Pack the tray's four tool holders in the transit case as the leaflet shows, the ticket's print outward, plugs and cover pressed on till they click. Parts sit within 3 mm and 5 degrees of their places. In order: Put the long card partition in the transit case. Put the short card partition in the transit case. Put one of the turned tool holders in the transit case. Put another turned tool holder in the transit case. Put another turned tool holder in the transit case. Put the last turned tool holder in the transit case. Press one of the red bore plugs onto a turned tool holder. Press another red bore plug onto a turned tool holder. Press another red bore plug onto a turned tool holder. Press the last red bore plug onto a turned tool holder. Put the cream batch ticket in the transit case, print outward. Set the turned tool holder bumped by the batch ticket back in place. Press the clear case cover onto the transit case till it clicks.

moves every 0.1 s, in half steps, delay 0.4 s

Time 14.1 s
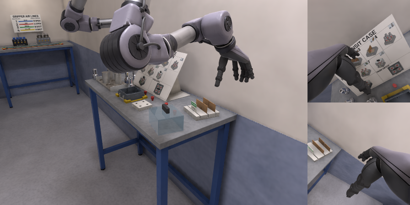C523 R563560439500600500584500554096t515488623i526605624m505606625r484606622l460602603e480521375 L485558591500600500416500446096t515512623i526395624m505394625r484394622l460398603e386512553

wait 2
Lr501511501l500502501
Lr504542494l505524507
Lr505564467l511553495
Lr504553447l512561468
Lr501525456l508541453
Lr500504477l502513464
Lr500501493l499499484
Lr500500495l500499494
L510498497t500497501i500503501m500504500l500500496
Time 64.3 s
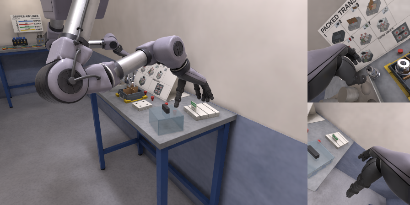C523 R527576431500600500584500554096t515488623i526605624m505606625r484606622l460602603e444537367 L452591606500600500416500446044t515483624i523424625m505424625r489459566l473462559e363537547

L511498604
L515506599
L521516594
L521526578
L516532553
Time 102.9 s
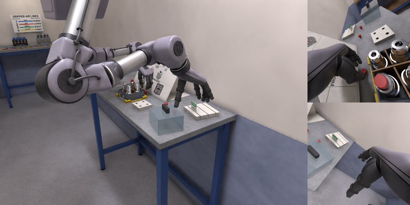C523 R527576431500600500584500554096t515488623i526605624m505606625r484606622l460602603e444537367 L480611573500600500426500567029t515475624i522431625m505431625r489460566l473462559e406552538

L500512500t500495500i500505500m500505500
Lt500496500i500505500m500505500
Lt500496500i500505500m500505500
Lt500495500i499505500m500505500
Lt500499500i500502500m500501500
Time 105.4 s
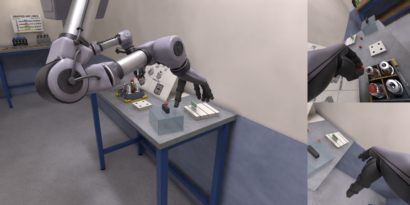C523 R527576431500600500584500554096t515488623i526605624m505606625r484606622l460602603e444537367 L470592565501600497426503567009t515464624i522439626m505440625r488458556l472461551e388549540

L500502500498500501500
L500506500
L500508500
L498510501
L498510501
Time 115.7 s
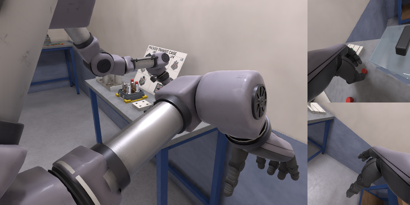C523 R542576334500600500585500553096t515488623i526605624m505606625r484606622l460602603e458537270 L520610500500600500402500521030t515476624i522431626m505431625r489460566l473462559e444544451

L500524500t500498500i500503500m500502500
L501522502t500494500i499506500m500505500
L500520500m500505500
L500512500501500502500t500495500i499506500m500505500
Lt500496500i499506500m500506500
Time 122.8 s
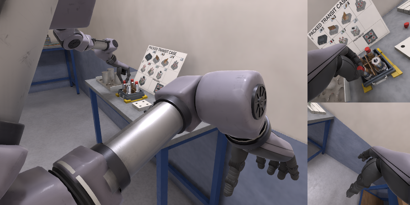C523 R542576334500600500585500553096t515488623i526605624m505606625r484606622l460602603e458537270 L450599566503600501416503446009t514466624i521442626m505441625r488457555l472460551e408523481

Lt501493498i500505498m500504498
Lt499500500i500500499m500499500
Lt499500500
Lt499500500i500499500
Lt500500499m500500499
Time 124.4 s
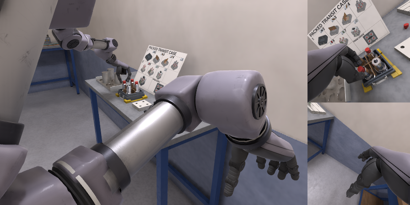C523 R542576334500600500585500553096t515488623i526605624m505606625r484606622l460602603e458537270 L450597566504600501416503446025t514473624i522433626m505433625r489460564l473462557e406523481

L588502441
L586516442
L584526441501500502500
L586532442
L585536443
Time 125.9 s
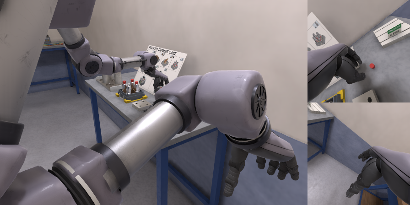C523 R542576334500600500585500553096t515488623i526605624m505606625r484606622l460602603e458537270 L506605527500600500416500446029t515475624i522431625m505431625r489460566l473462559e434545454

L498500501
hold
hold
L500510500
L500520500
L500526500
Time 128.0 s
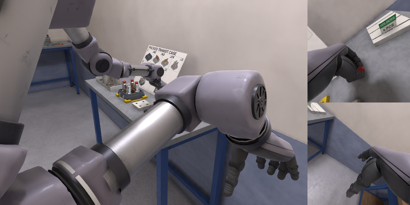C523 R542576334500600500585500553096t515488623i526605624m505606625r484606622l460602603e458537270 L511618524500600500416500446015t515471625i522440625m505443626r489460566l473462559e442543452

L474462515r500500497l500500498
L449454531l500500498
L428456543499500498500t504473488m500513493r500500497l500500498
L413458550t505469486i498519491m500514492l500500498
L413458550499500498500t505466483i498521490m500516491r500499497l500499498
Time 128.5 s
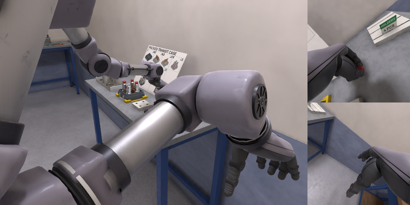C523 R542576334500600500585500553096t515488623i526605624m505606625r484606622l460602603e458537270 L510616524500600500416500445010t514467624i521441626m505442625r489460563l473462556e441544452

L411458551t505471488i498518492m500514493l500499498
L411460551501502497500t505472489m500513494r500499498l500499498
L411460551t505475490i499517493m500512494r500499498l500499498
L410460552499500498500t505473489r500499499
L414462551498498497500t504474489r500499499l500499499
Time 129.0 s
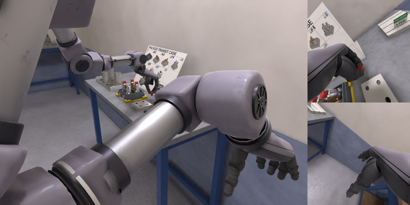C523 R542576334500600500584500553096t515488623i526605624m505606625r484606622l460602603e458537270 L489603536501600500416501445010t514466624i521441626m505442625r488459558l473462553e421543459

L416466550t504474490r500499500
L431484540499500498500
L446502531
L472506516
hold
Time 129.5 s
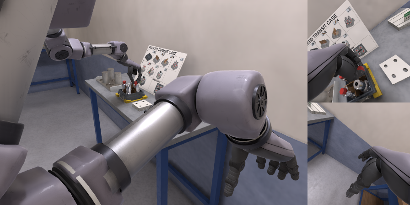C523 R542576334500600500584500553096t515488623i526605624m505606625r484606622l460602603e458537270 L468594549503600501416503446010t515467624i521441626m505442625r488458556l472460551e400532471

L500500500
hold
hold
hold
L502502499
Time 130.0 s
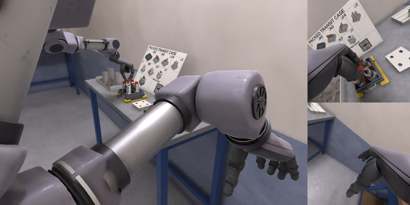C523 R542576334500600500585500553096t515488623i526605624m505606625r484606622l460602603e458537270 L457592555504600500416503446010t515467624i521441626m505442625r488457556l472460551e394526475

L502508496
L502510496
L501510497
L500508500
L500510500
L500510500
L500510500
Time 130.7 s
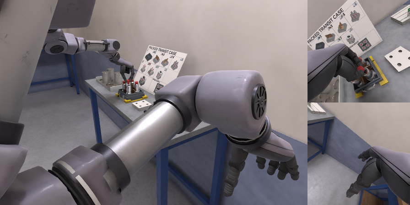C523 R542576334500600500585500553096t515488623i526605624m505606625r484606622l460602603e458537270 L457594555504600500416503446010t515467624i521441626m505442625r488457556l472460551e395527474

L500510500
L500510500
L500508500
hold
hold
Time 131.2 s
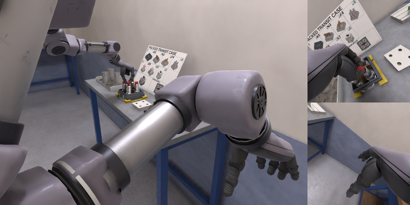C523 R542576334500600500585500553096t515488623i526605624m505606625r484606622l460602603e458537270 L457596555504600500416503446010t515467624i521441626m505442625r488457556l472460551e396528474

hold
L499506498
L498512497
L497514495
L496518493t505473489i498518492
L495524491500500500500t505469486i498520491m500513493
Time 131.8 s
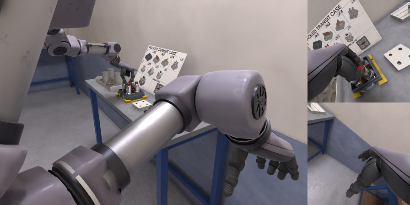C523 R542576334500600500585500553096t515488623i526605624m505606625r484606622l460602603e458537270 L457598555504600500416503446010t515467624i521441626m505442625r488457556l472460551e397528474

L494526490t506466484i498522490m500515492
L496526489t505463481i498521491m500516491
L496524489t505464482
L497518490
L498512492
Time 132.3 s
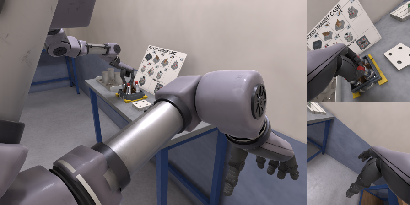C523 R542576334500600500585500553096t515488623i526605624m505606625r484606622l460602603e458537270 L457599555504600501416504446010t515467624i521442625m505443624r488457556l472460551e397529473

L500504496
L501500497
L500500500
L500500500
hold
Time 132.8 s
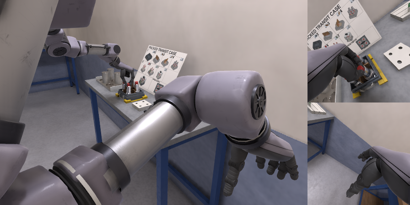C523 R542576334500600500585500553096t515488623i526605624m505606625r484606622l460602603e458537270 L457599555504600501416504446009t515466623i522441626m505442624r488457556l472460551e397529473

hold
Lt503481493i499511496m500509496
Lt500501500i500501500m500501500
Li500499500m500499500
hold
Lt500500499i500499500m500499500
Li500499500m500499500
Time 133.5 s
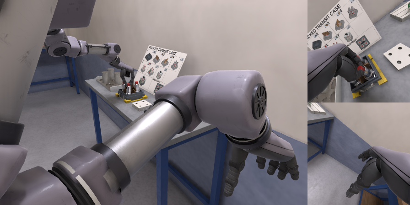C523 R542576334500600500585500553096t515488623i526605624m505606625r484606622l460602603e458537270 L457599554504600501416504446010t514466624i522440626m505441625r488457556l472460551e398529474

Lt500504500i500495500m500495500
Lt501505501i501494499m500493500r500502505l500501504
Lr500501505l501503505
Lt501501501i500499499m500498500r500501505l501502506
L502486499r500501505l500501505
L503464498m500501500r500501505
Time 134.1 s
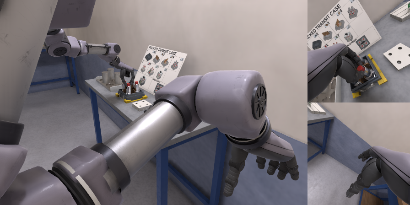C523 R542576334500600500585500553096t515488623i526605624m505606625r484606622l460602603e458537270 L457599554504600500416504446018t514470623i522436626m505437625r488457556l472460551e398529474

L512454493500502500500t500497500i500502500m500503500r500501504l500500503
L530462483t500496499i500501500m500502499l500500501
L551480469502504499500t501484496i500506499m500507498r500500499l500500499
L571496455502506499500t500499500i500501500m500502500r500500501l500500501
L587504446501506497500t500496499i500502500m500502500r500501500l500501500
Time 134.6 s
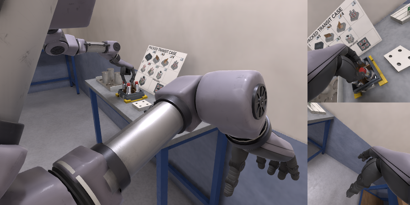C523 R542576334500600500585500553096t515488623i526605624m505606625r484606622l460602603e458537270 L457594554504600501416504446023t515472625i522434625m505434625r489460565l473462558e395527474

L594506442501506497500t501489496i499507498m500506498r500500498l500500498
L594508442502506499500t500504501i500500501m500499501r500500501l500499500
L594508442502508499500i500499501r500500501l500500501
L595508441501508497500
L595508441501506497500
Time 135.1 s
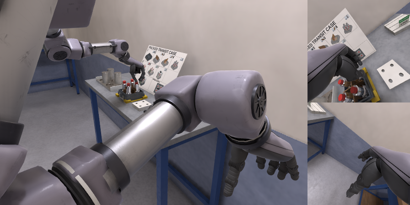C523 R542576334500600500585500553096t515488623i526605624m505606625r484606622l460602603e458537270 L475591543505600501414505449012t515465623i522437625m505438625r489460566l473463559e399532470

L594510442502506499500
L594508442503506498500
L595508441503506498500
L595508441501508497500
L592508443501508497500
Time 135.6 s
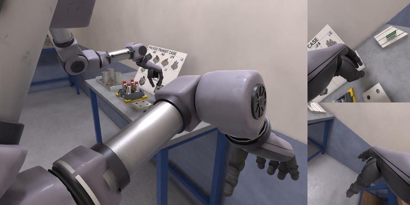C523 R542576334500600500585500553096t515488623i526605624m505606625r484606622l460602603e458537270 L500593528507600502411507455016t515469624i522437625m505438625r489460566l473463560e417543459

L594508442502506499500
L591510441502506499500
L590510444502506496500
L573514454502506499500
L551524469502504499500
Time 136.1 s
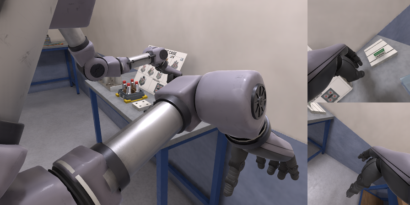C523 R542576334500600500585500553096t515488623i526605624m505606625r484606622l460602603e458537270 L525595512509600503408509461016t515469624i522437626m505438625r489460566l473463560e439547447

L530524483
L509514492
hold
hold
hold
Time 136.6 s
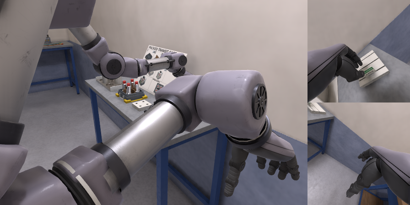C523 R542576334500600500585500553096t515488623i526605624m505606625r484606622l460602603e458537270 L544600501510599504407511465016t515469624i522437626m505438626r489460566l473463560e456543439

L500510500
L499520498
L499524498
L500522500t500498500i500502500m500502500
L500520500t500495500i499506500m500505500
L498518501m500506500
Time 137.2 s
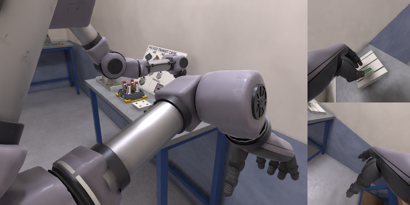C523 R542576334500600500585500553096t515488623i526605624m505606625r484606622l460602603e458537270 L544601500510599505407511465016t515469624i522437626m505438626r489460566l473463560e457543438

L498512501500502500500t500495500i499506500m500506500
Lt500496500i499506500m500506500
Lt500496500i499506500m500506500
Lt500496500
Lt500499500m500501499
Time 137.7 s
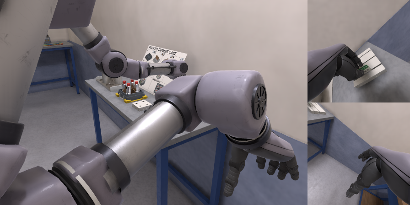C523 R542576334500600500585500553096t515488623i526605624m505606625r484606622l460602603e458537270 L544607500510599504407511465008t515465624i521442626m505442626r489460566l473463560e458542439

Lt500494498i500504498m500503498r500500499l500500499
Lt501488495i499506497m500505496r500500497l500500497
Lt502485494i499508496m500507496
Lm500506497r500500497
Lr500500497l500500498
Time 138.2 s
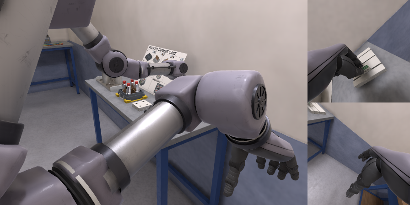C523 R542576334500600500585500553096t515488623i526605624m505606625r484606622l460602603e458537270 L544607500511599504407511466000t515462625i521447626m505448626r489460566l473463560e458542439

L500496500r500500497l500500498
L500474500m500506497r500500497l500500498
L497452502r500500497l500500498
L486444508500498500500
L470450517r500499498l500499498
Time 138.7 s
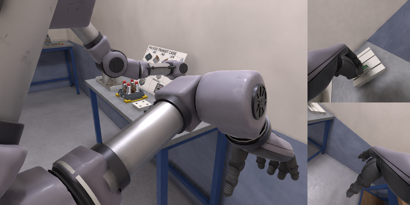C523 R542576334500600500585500553096t515488623i526605624m505606625r484606622l460602603e458537270 L544607500511599504407511466000t515460624i521448625m505448625r489460563l473463557e458542439

L447460528503498501500
L424470541504496502500
L410476549504496502500r500499499l500499498
L408476553503496501500
L408476553503496501500
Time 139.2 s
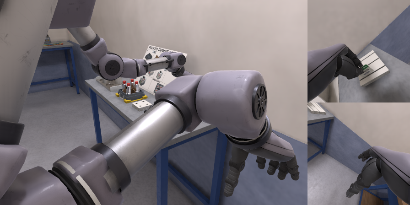C523 R542576334500600500585500553096t515488623i526605624m505606625r484606622l460602603e458537270 L542598501511599505407512465000t515460624i521448625m505448625r489460559l473463554e454545439

L409476550504494502500r500499499l500499499
L409478550
L409478550502496503500
L406476554504494502500
L405476552504494502500
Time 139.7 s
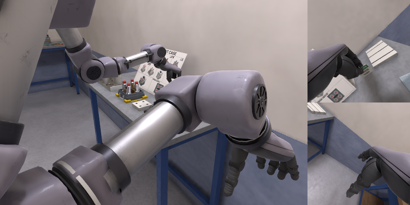C523 R542576334500600500584500553096t515488623i526605624m505606625r484606622l460602603e458537270 L519589514509599509408512462000t515460624i521448625m505448625r488458557l473461551e434548446

L407476551504496502500
L410476552504496502500
L408476553504496502500
L407478551504496502500
L407478551504494502500
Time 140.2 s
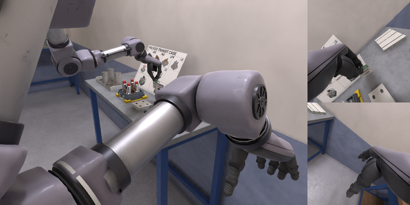C523 R542576334500600500584500553096t515488623i526605624m505606625r484606622l460602603e458537270 L494583528506599512410511458000t515460624i521448625m505448625r488458556l472460551e409543458

L409482550
L409492550503496501500
L407504551504496502500
L421526543504496502500
L439544535504496502500
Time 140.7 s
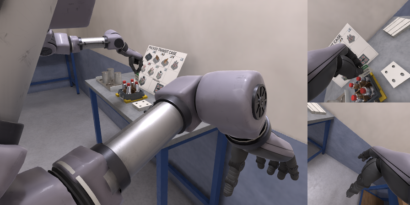C523 R542576334500600500584500553096t515488623i526605624m505606625r484606622l460602603e458537270 L469577542503599516412511455000t515460624i521448625m505448625r488458556l472460551e384525471

L463568519
L480582509
L495578503
L500562500
L500536500
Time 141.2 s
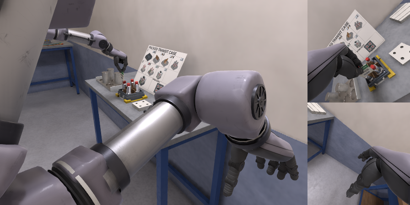C523 R542576334500600500585500553096t515488623i526605624m505606625r484606622l460602603e458537270 L449579553502598519413511452000t515460624i521448625m505448625r488458556l472460551e374510476

L500512500
hold
hold
hold
L501504502497502499500
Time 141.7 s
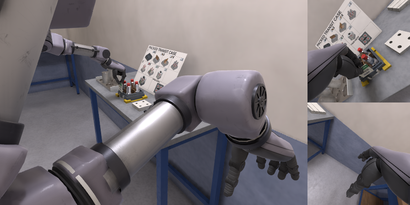C523 R542576334500600500585500553096t515488623i526605624m505606625r484606622l460602603e458537270 L445598555501598519413511452000t515460624i521448625m505448625r488458556l472460551e383524471

L502506503496504500500
L503508505
L501510502
L500512500
L500512500
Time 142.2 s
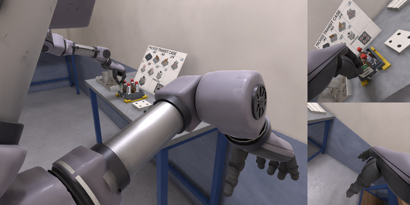C523 R542576334500600500585500553096t515488623i526605624m505606625r484606622l460602603e458537270 L445598555501598518413510452000t515460624i521448625m505448625r488458556l472460551e383524471

L500510500
L503508501500502500500
L506504503
L510500501500502500500
L507500496
